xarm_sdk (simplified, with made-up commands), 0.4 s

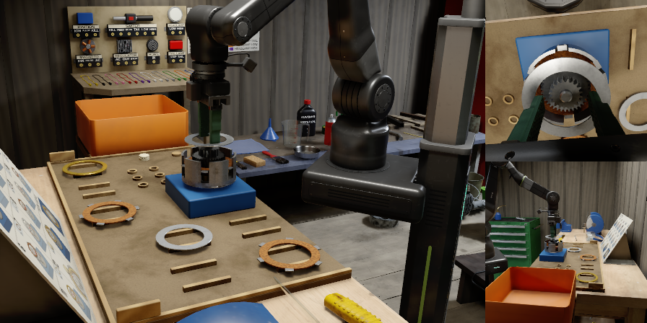R 287 392 1042, 0 0 -100, -77 63 0, 51. Base. Camera -251 1359 1357, 41 -86 -32, -90 -43 2
arm.set_servo_cartesian([286.6, 391.5, 1041.7, 179.8, 0.1, -129.3])
arm.set_gripper_position(392)
base.move(0.0, 0.0, 0.0)

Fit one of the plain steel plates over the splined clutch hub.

arm.set_servo_cartesian([287.1, 391.6, 1034.0, 180.3, -0.2, -129.3])
arm.set_gripper_position(404)
